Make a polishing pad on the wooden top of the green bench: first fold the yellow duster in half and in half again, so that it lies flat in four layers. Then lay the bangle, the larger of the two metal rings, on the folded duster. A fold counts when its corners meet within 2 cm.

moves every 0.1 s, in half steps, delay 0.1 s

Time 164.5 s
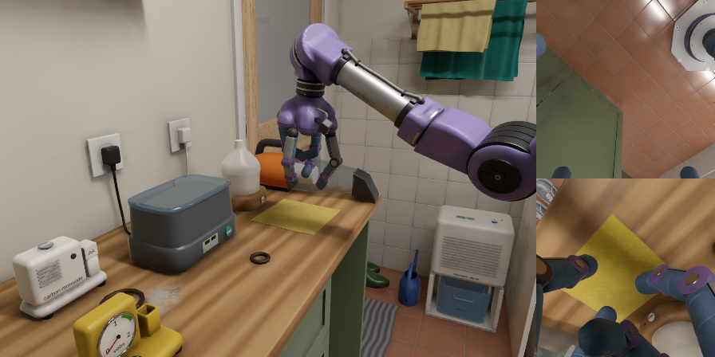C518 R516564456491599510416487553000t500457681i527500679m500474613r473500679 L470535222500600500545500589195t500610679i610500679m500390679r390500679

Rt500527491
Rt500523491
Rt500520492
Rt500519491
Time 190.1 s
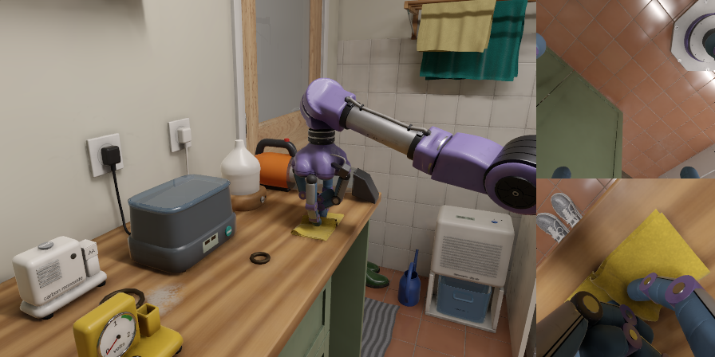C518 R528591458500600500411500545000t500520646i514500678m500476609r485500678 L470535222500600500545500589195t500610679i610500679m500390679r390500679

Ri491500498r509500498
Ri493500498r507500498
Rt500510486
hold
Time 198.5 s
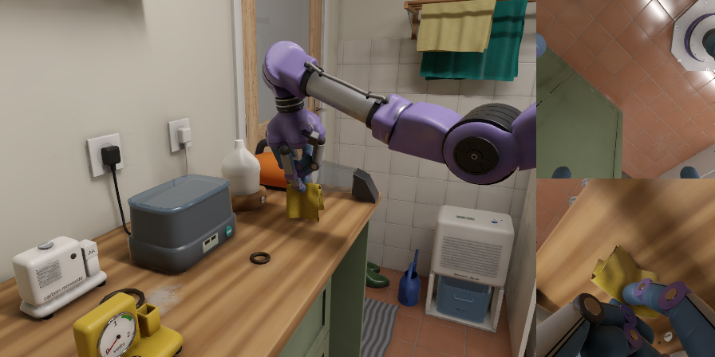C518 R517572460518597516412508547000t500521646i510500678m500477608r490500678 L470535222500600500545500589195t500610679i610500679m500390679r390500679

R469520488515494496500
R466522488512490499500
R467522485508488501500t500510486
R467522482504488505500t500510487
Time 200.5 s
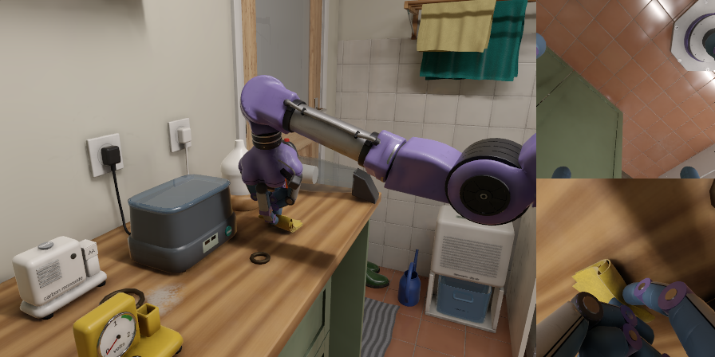C518 R502583449507597524406498534000t500521646i510500678m500476607r490500678 L470535222500600500545500589195t500610679i610500679m500390679r390500679

R531456529502508506500
R537460533500508507500
R539470536499508506500t500509487
R539476536499506506500
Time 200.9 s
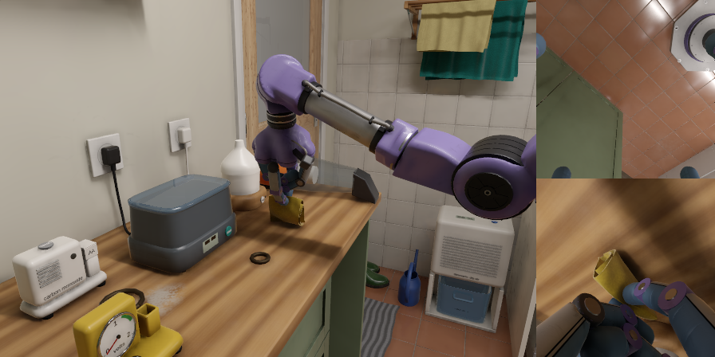C518 R511574457504597525409493541000t500521645i510500678m500477608r490500678 L470535222500600500545500589195t500610679i610500679m500390679r390500679

R538482534498504507500
R537486533498504507500t500509486
R525496521503504500500t500510486
R512506503508502494500t500510487m500498504
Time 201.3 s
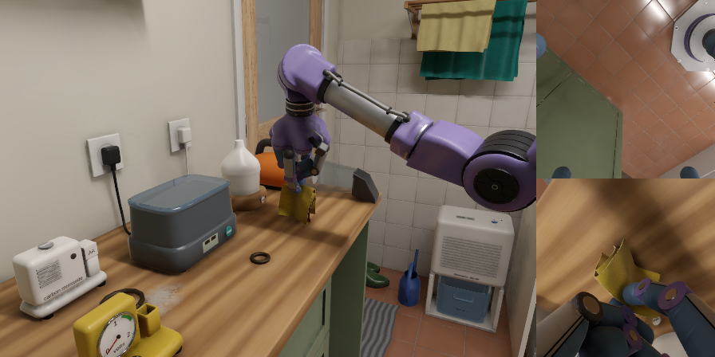C518 R517572462501597525410490543000t500521645i510500678m500476607r490500678 L470535222500600500545500589195t500610679i610500679m500390679r390500679

R498512484511502492500
R489516471510502490500
R479518461507502490500t500509487
R475518456507502490500
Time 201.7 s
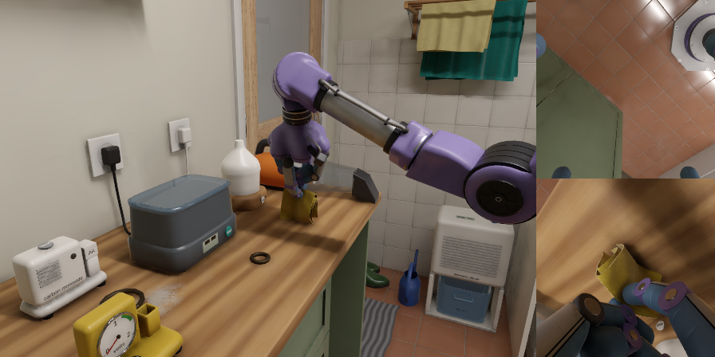C518 R514576456509594532410494544000t500521645i510500678m500477608r490500678 L470535222500600500545500589195t500610679i610500679m500390679r390500679

R477520455504502489500
R476524458503502488500t500509486
R477526462501502492500t500510486
R480530463501502494500t500510487
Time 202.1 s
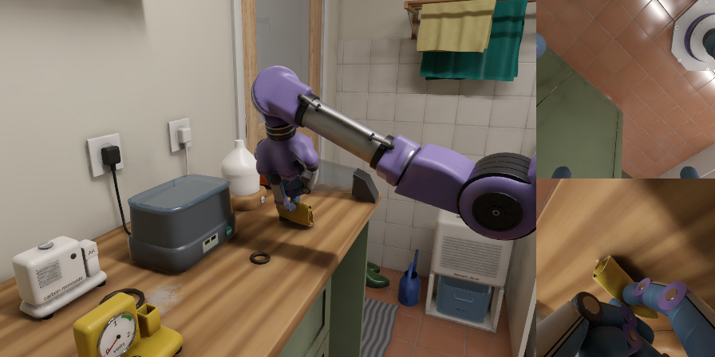C518 R510581447516593533411499545000t500521646i510500678m500476607r490500678 L470535222500600500545500589195t500610679i610500679m500390679r390500679

R485530466
R486532471497500500500
R488528477497500502500t500509487
R493524483495500504500t500509487
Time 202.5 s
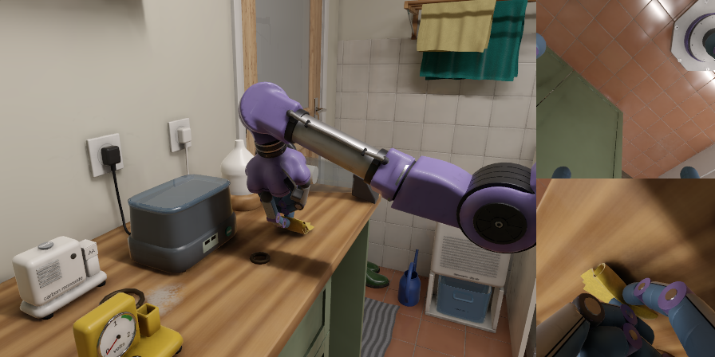C518 R507587441516593532411500545000t500521645i510500678m500477608r490500678 L470535222500600500545500589195t500610679i610500679m500390679r390500679

R496514491
Rt500509486
Rt500510486
R500500500t500510487
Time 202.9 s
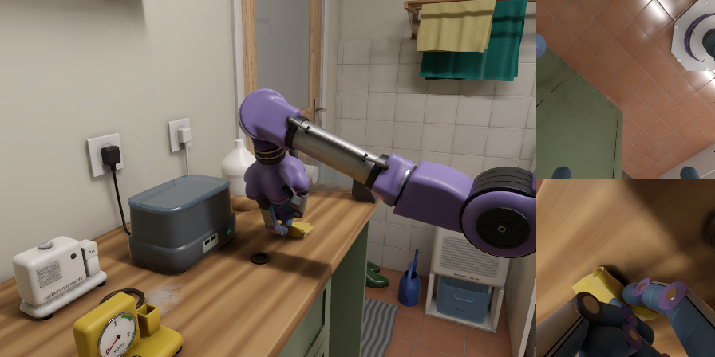C518 R507588441515594531411500545000t500521646i510500678m500476607r490500678 L470535222500600500545500589195t500610679i610500679m500390679r390500679

Ri507500501r494500501
Rr493500501
Rt500509487i507500501r493500501
Ri507500501r493500501
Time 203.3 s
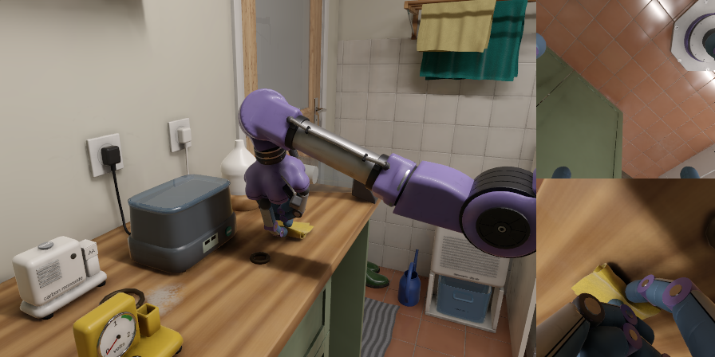C518 R507588441515594531411500545000t500521645i516500679m500477608r484500679 L470535222500600500545500589195t500610679i610500679m500390679r390500679

Ri507500500r493500500
Rt500509486i507500500r493500500
Ri507500500r493500500
Rt500510487r494500500
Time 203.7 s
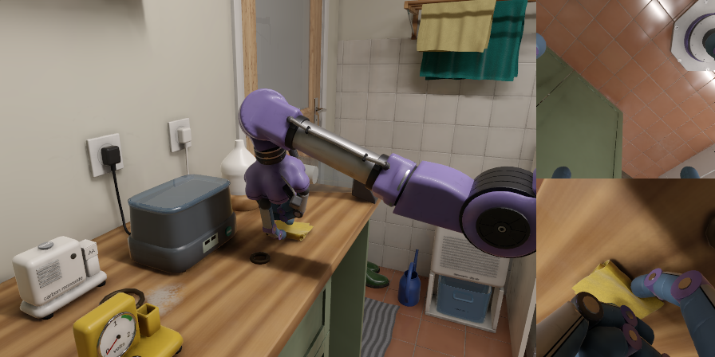C518 R507588441515594531411500545000t500521645i524500679m500476607r476500679 L470535222500600500545500589195t500610679i610500679m500390679r390500679

Rt500510488
Ri502500500
hold
hold
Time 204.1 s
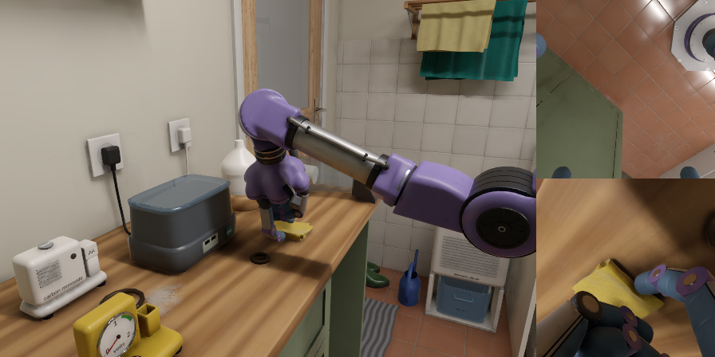C518 R507588441515594531411500545000t500521648i527500679m500476607r473500679 L470535222500600500545500589195t500610679i610500679m500390679r390500679

R501488502496500501500
R502476506491500504500t500510486
R507468517486500508500
R513468528480500510500
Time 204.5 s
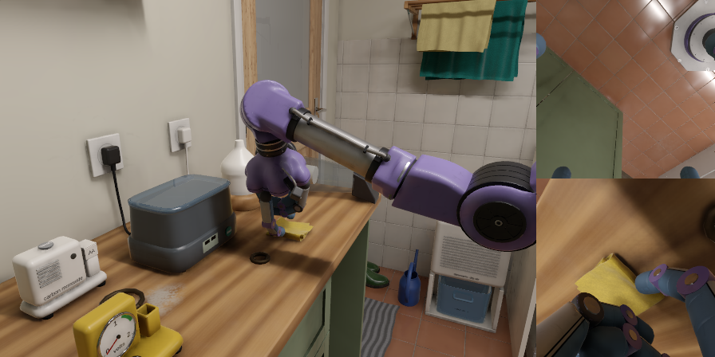C518 R507584442512596525411500545000t500521646i527500679m500477607r473500679 L470535222500600500545500589195t500610679i610500679m500390679r390500679

R519470543474500512500
R524474552472500513500
R523482548477502512500t500510486
R516486535483500510500t500510486
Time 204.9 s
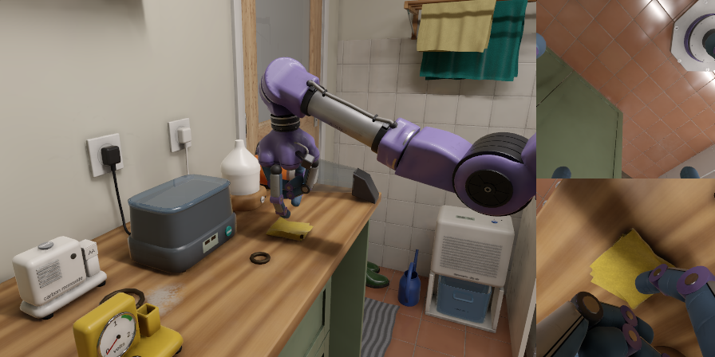C518 R511579451504600508411500545000t500521647i527500679m500476607r472500679 L470535222500600500545500589195t500610679i610500679m500390679r390500679

R509492518489500506500
hold
Rt500510486
R500500500
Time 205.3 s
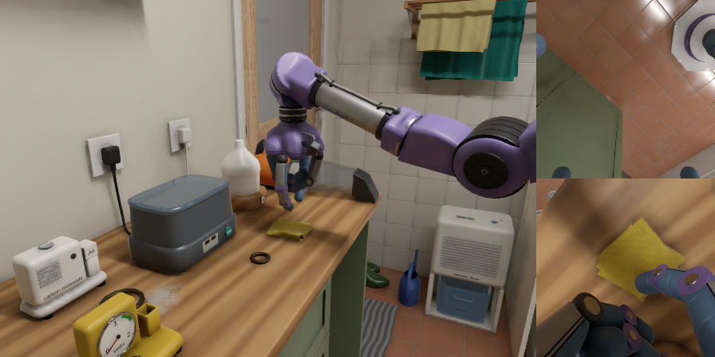C518 R512578453502600503411500545000t500521646i527500679m500477607r472500679 L470535222500600500545500589195t500610679i610500679m500390679r390500679

R500500500501498502500
R504504495505494506500
R510510490510488513500
R514512485514482519500t500510486
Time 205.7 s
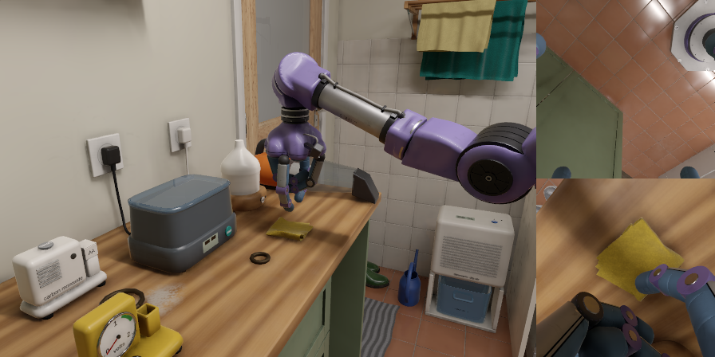C518 R513579452497600506409494541000t500521647i527500679m500476607r472500679 L470535222500600500545500589195t500610679i610500679m500390679r390500679

R516514481515480524500t500510486
R517514480513478525500
R517514483513478525500
R516514481516478525500t500510486
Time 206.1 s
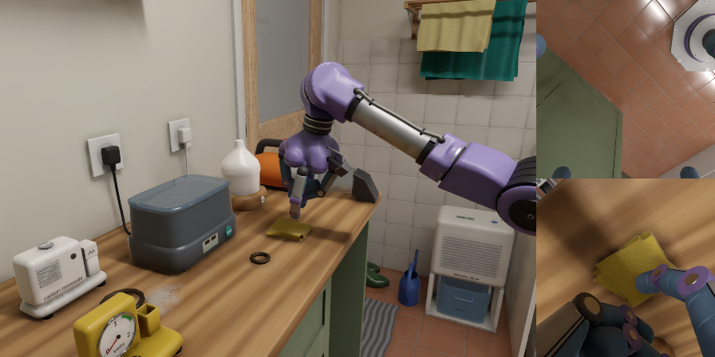C518 R516582448475595517407472522000t500521646i527500679m500477607r472500679 L470535222500600500545500589195t500610679i610500679m500390679r390500679

R516514481516480525500
R515512484512482523500
R510510487509484518500
R505506494506490511500t500510487
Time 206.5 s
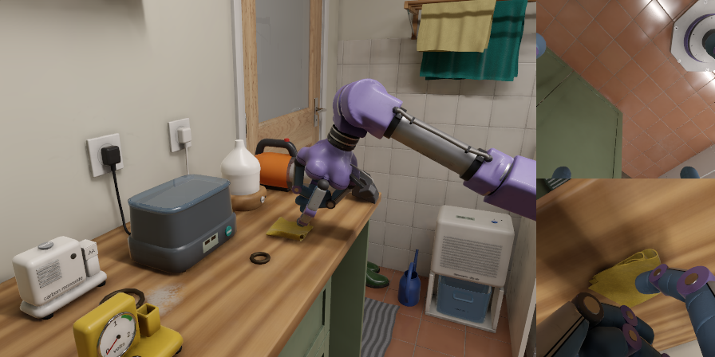C518 R518584445460589521410458509000t500521646i527500679m500476607r472500679 L470535222500600500545500589195t500610679i610500679m500390679r390500679

hold
R500500500t500510486
hold
R499500498
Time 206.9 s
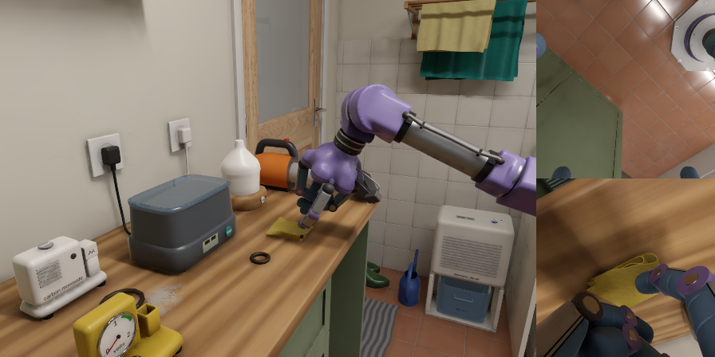C518 R518584444458588522411456507000t500521646i527500679m500477607r472500679 L470535222500600500545500589195t500610679i610500679m500390679r390500679

R490502487t500510486
R478506474
R473510467
R476516471
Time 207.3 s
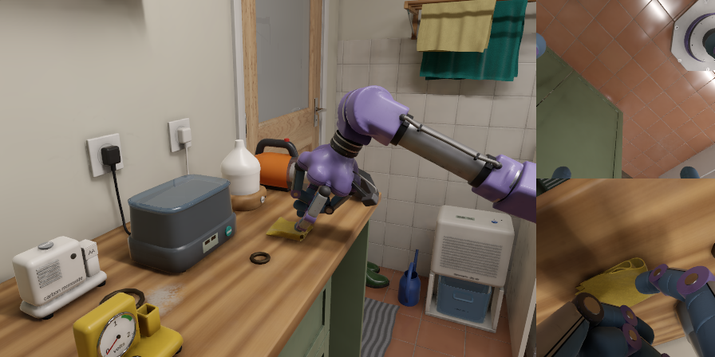C518 R514585439458588521411456507000t500521646i527500679m500476607r472500679 L470535222500600500545500589195t500610679i610500679m500390679r390500679

R484522482
R491524494t500510486
R501518504t500510486
R507510512
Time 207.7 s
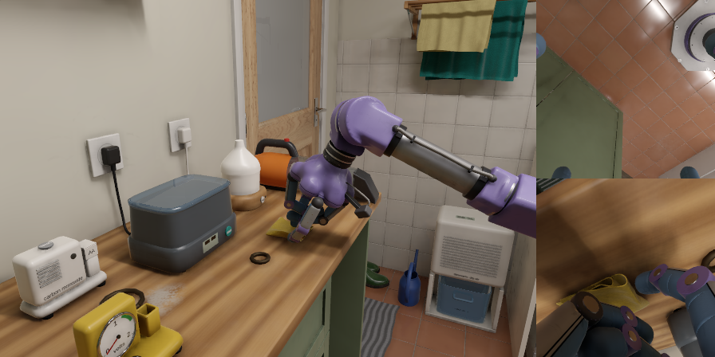C518 R513590438458588521410456507000t500521647i527500679m500476607r472500679 L470535222500600500545500589195t500610679i610500679m500390679r390500679

R509502516
R507496517t500510486
R507492512
R504492509
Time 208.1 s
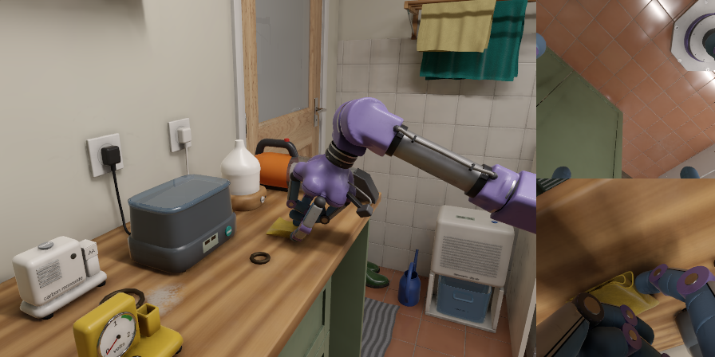C518 R514589441458588521411456507000t500521646i527500679m500476607r472500679 L470535222500600500545500589195t500610679i610500679m500390679r390500679

R502494506
Rt500510487
R500500500
Rt500510486
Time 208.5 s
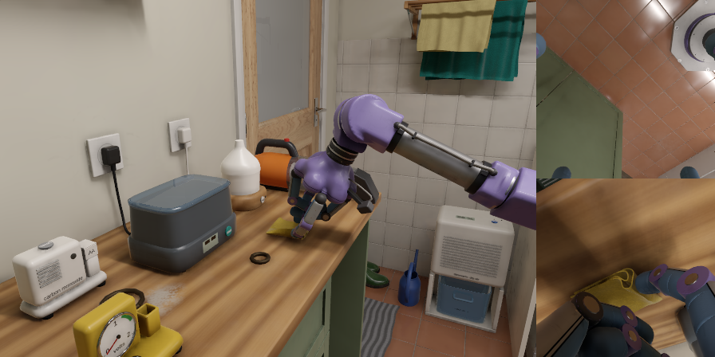C518 R514588442458588521411456507000t500521648i527500679m500476607r472500679 L470535222500600500545500589195t500610679i610500679m500390679r390500679

hold
R497502492
R493502483t500510486
R492506479
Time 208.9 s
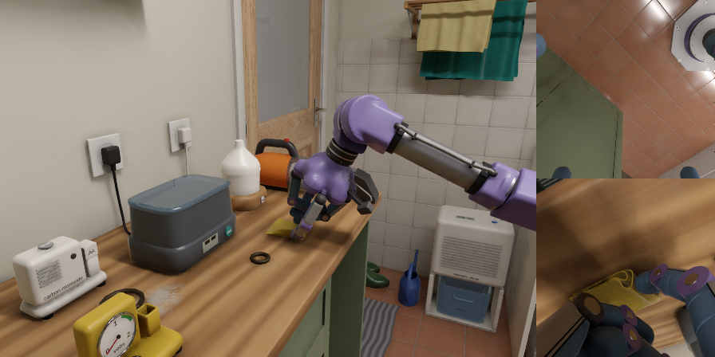C518 R514589440458588521411456507000t500521646i527500679m500477607r472500679 L470535222500600500545500589195t500610679i610500679m500390679r390500679

R494508482
hold
R498500497
Rt500510486
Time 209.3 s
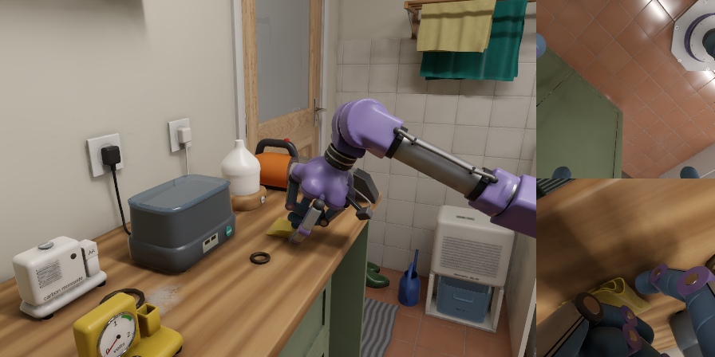C518 R513590438458588521411456507000t500521647i527500679m500476607r472500679 L470535222500600500545500589195t500610679i610500679m500390679r390500679

hold
Rt500510486
R502492503
R506486508t500510486
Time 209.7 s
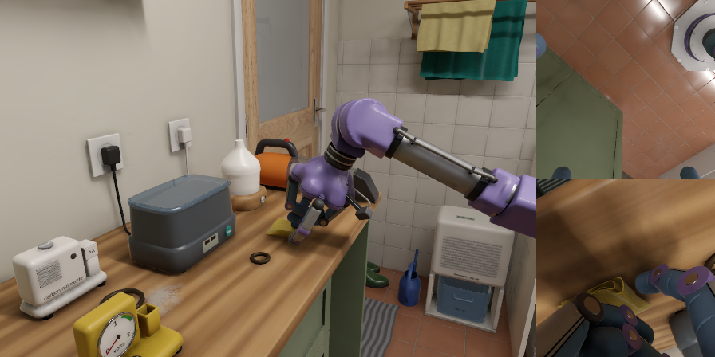C518 R513588438458588522411456507000t500521646i527500679m500477607r472500679 L470535222500600500545500589195t500610679i610500679m500390679r390500679

R507488512
R507494512
R507500512
R506502511t500509487
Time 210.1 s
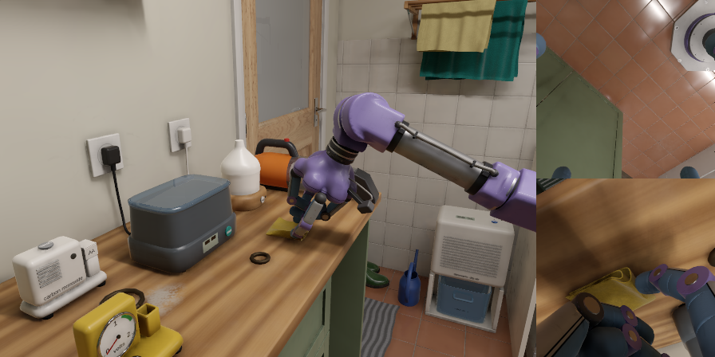C518 R514587441458588521410456507000t500521646i527500679m500476607r472500679 L470535222500600500545500589195t500610679i610500679m500390679r390500679

R504504509
R505504506
Rt500510486
hold
